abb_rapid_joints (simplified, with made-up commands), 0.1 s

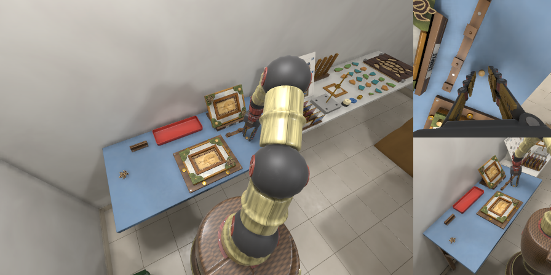R joints 43 23 37 85 0 35 -158, 451 -393 34, -1 1 -100, -91 -42 0, 33. Torso joints 268. Base. Camera 39 149 899, 50 -30 -81, -52 -86 0
MoveAbsJ [43.1,23.0,37.5,84.5,0.1,35.2,-158.2], v10, fine, tool0;
g_MoveTo 32.9;
Set_torso [267.5];
Set_base [0.0,0.0,0.0];

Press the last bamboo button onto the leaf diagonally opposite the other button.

MoveAbsJ [43.1,23.8,37.9,84.3,0.1,34.2,-158.2], v80, fine, tool0;
Set_base [0.0,0.1,0.0];
